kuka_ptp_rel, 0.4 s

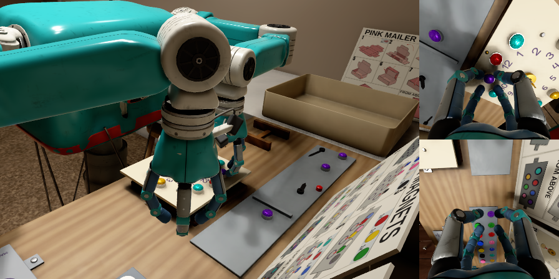R joints 86 57 -59 89 -86 102 -79, 520 -256 134, -2 -1 -100, 63 -78 0, 31, tips 0 -22 123, 22 0 123, 0 22 123, -22 0 123. L joints 95 22 -72 88 -90 91 -22, 428 -21 61, 0 0 -100, -29 -96 -1, 26, tips 0 19 123, 20 0 122, 0 -20 122, -20 0 123. Torso joints 310. Base. Camera 735 -515 419, -51 73 -46, 80 60 6

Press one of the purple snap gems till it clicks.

R: GRIP(30.7)
L: PTP_REL {A1 0.05, A2 0.04, A3 0.05, A4 0.01, A5 0.06, A6 0.06, A7 -0.01}
L: GRIP(19.8)
L: SET_thumb({thumb_x 0.0, thumb_y -4.5, thumb_z -0.3})
L: SET_index({index_x -5.1, index_y 0.0, index_z 0.9})
L: SET_middle({middle_x 0.0, middle_y 6.6, middle_z 0.5})
L: SET_ring({ring_x 4.4, ring_y 0.0, ring_z -0.1})
